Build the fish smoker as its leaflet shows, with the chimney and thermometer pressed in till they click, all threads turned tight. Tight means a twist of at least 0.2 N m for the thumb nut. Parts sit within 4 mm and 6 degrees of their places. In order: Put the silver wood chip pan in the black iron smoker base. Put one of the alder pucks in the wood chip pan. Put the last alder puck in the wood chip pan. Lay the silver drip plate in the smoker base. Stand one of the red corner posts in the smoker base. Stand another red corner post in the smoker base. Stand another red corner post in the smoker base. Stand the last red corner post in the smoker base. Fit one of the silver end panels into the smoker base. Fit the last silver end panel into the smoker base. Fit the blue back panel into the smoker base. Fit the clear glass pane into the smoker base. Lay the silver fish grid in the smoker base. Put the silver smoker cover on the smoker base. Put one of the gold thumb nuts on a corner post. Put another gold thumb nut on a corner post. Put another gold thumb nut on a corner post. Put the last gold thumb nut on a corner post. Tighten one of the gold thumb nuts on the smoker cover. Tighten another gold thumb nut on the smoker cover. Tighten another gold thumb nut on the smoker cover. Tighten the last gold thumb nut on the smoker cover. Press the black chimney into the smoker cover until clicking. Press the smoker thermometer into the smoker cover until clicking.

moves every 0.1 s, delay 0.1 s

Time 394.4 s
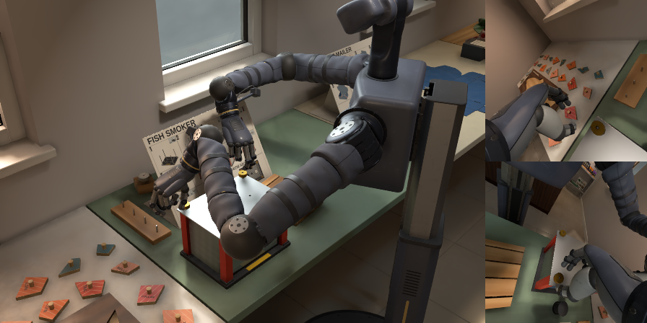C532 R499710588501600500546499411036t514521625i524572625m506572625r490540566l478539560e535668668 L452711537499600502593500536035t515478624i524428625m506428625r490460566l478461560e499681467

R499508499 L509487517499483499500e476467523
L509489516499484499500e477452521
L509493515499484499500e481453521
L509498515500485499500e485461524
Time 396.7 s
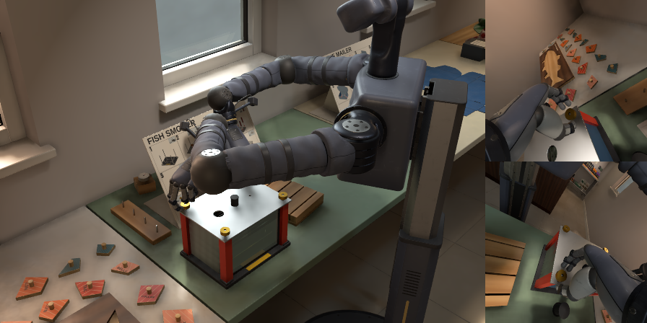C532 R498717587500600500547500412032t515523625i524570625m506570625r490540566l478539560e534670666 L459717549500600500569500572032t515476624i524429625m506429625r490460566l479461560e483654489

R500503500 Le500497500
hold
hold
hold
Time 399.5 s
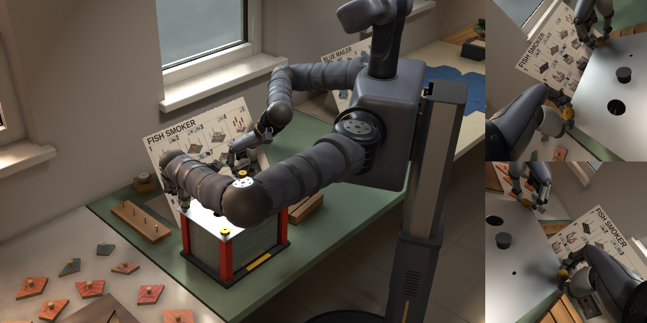C532 R498719588500600499404500528017t514529625i524562626m506561625r490541557l478541551e533675661 L458718549499600499503499400017t514469624i524436626m506439625r491459558l479460552e500655460

R499499497501541499500e479475464 L502499499500541499500
R499499498501534500500e485479471 L502499499500533499500t503489497r500498499
R499499498501525500500e490482479 L502499499500525499500
R499499498501515500500t507517495r500501499e494486487 L502499499499515499500
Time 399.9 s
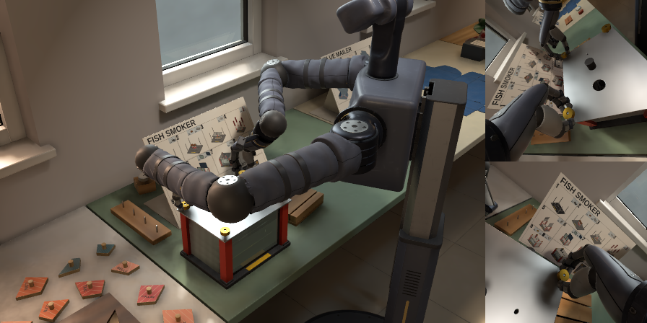C532 R498719587499600499436501577017t513529625i524562626m506562625r490542556l478542551e524666647 L458719549499600500447500415017t514470624i524436626m506439625r490458556l478459551e492658470

R498499498 L502499498499507499500e496504507
R498499498501502499500 L502499498
hold
R500500499500500500500 L500500499500500500500
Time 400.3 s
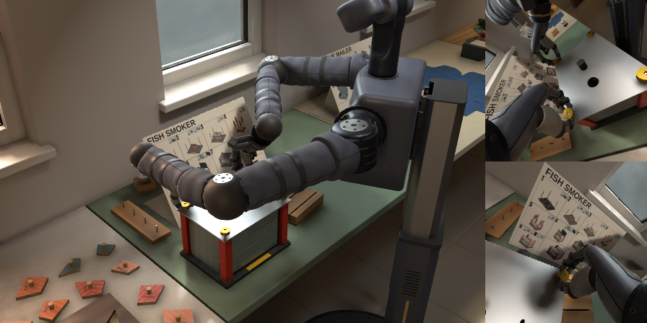C532 R498719587499600499446500584017t513529625i524562626m506562625r490543556l478542550e523662644 L458718549499600500436500423017t515470624i524437625m506439624r490457556l478459551e490660473

Rt508518495
hold
hold
hold
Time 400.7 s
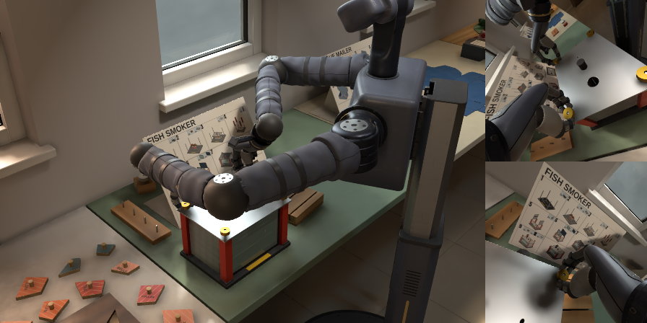C532 R499719587499600499446500584017t515530625i524563626m506562625r490543556l478542550e523662645 L458719549499600501436500423017t515470624i524437626m506439624r490457556l478459551e490660473

R498499498501493499500t503509498i499495499m500497499e499488500 L501499498499496499500t501493498i499504499m500503499
R497499498501485499500t500501500i500499500m500499500 L502499498499491499500t500499500i500501500m500501500
R498499498500476500500t500499500i500501500m500501500 L502499498499487499500t500501500i500499500m500499500
R499499499500468500500t500498500i500503500m500503500 L501499498500483499500t501502500i500497500m500497500e509495486
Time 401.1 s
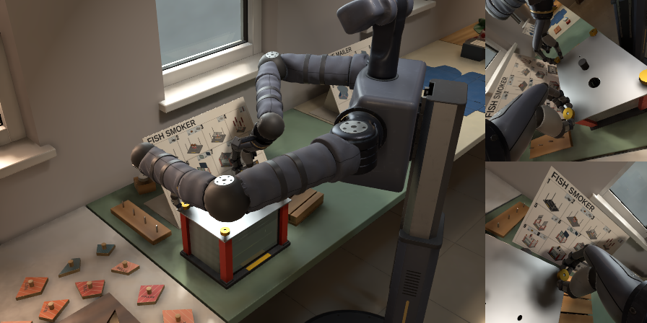C532 R498718587499600499438500578018t515529625i524563626m506562625r490543556l478542550e523659646 L458719549499600500441500420018t514471624i524436626m506439625r490457556l478459551e491660472

R500500500501458499500t501497500i500504500m500504500 L501500499500477499500t501504500i500496500m500497500
R501500500501451500500t500494500i500508500m500507500r500499502l500499501e519484539 L501500500500473500500t501506500i500494500m500494500r500501502l500501502
R502500501500447500500t500495499i500506499r500499504l500499503e525484543 L501500500500471500500t500504500m500493500r500502504l500501503e513496483
R501499501500445499500t500497499i499503499r500498507l501498506 L501499501500471500500i499498500m501495500r500503505
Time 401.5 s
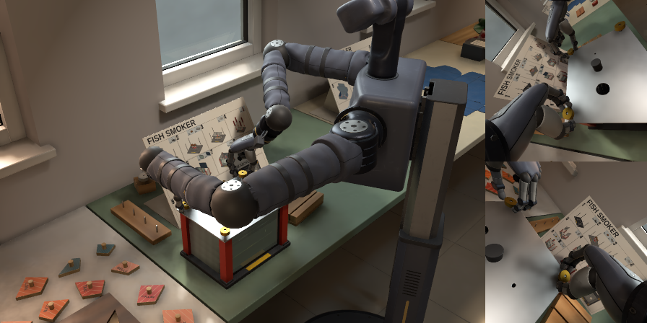C532 R498719587500600500404500530027t515525625i524568626m506567625r490543556l478542551e528652658 L459719548500600500469500405027t515475624i525432626m506434625r490457556l478459551e495659465

R500499502500447500500l500499504e528486537 L501499501500472500500r500501506l501501505
R501501502499449500500r500499503 L501501500500473500500r500500504
R500500501499456500500t500501500r500500502l500500502 L500499499500477500500r500499503l501501504
R499499500499465500500r500500502 L500499499500481500500r500500502l500500502
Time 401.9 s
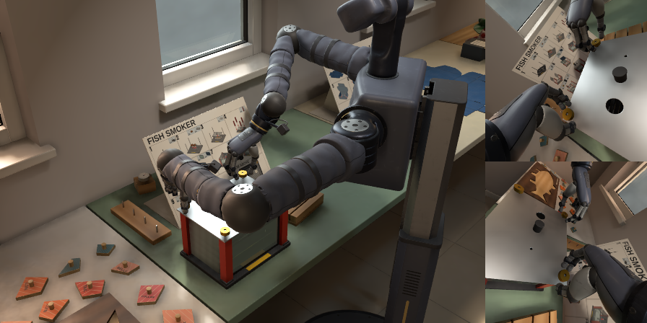C532 R499719587501600500412501452033t515523624i523571625m506571625r490540563l478540556e539646674 L459718549500600500511500401032t515477624i524430626m506429625r490459563l479461557e501657459

R499499500500470500500r500500502 L500501500500484500500r500500502l500500502
R499500501500472500500r500500502l500500502 L500500500500485500500
R498500501500473500500 L500499500500485500500r500501501
R498500500500473500500e499522504 L500499501500485500500e502496498
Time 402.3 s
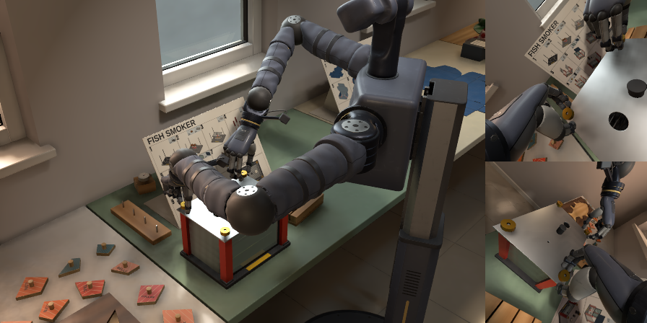C532 R498718587500600500445501417033t515523624i523571625m506571625r490540565l478540558e541639675 L459718549500600500536500407032t515477624i524430626m506429625r490459565l479461559e503656457

R499500500500471500500l501500501 L500500501500485500500
R501500501500467499500 L500500501500483500500
R500500501499462499500l501499501 L500500500500480500500
R500500499500457500500 L501500499500477500500
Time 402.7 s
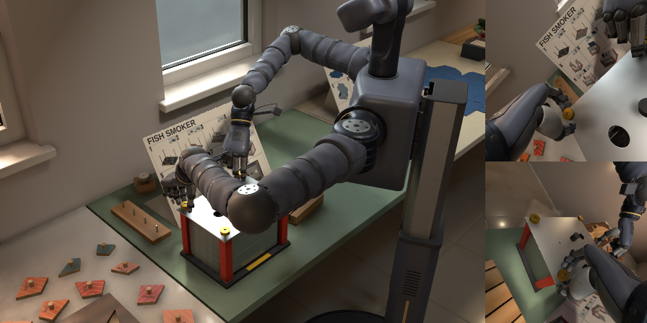C532 R498718587500600501486501401033t515523624i523571625m506571625r490541566l479540559e540650676 L459718549500600500557500418032t515477624i524430626m506429625r490460566l479461560e503655456

R500500499500451500500e479518473 L501501500500474500500
R500500499500446500500 L500500500500471500500e492502509
R499500499500445500500 L500500500500471500500
R499500500501449500500 L500500501500473500500
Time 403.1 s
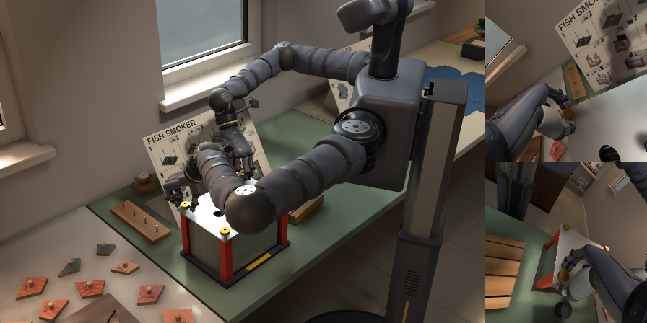C532 R498718587500600500554500416033t515523624i523571625m506571625r490540566l479539560e532659665 L459718549500600500584500446032t515477624i524430626m507429625r490460566l479461560e501656458

R500501500501455500500e482497462 L501500501500476500500
R500500500501464501500 L500499501500481500500
R500500500501473501500 L501499500499486500500e491498512
R500500500501483500500 L501500500499491500500
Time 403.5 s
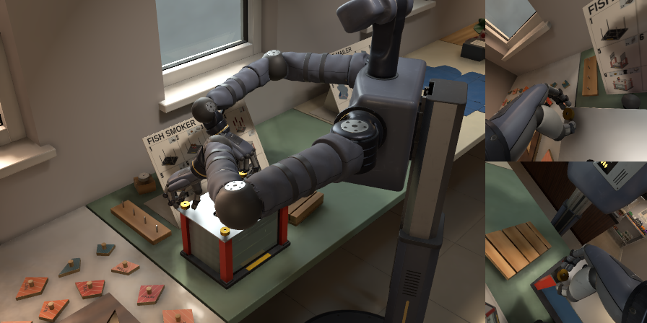C532 R498718587500600499595499468033t515523624i523571625m506571625r490540566l479539560e524659649 L459718549500600501598500479032t515477624i524430626m507429625r490460566l479461560e496657464

R500500501501493500500
hold
L500500500500500500500
hold
